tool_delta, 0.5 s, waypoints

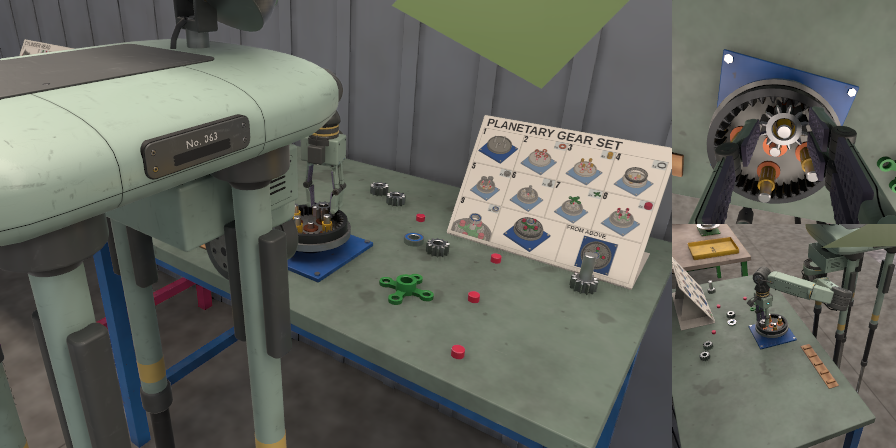R -23 496 1135, 0 100 0, 92 0 -38, 48. Base. Camera 600, 0 44 90, 100 -1 0

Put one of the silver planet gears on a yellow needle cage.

R500500510500500500488 B500500500
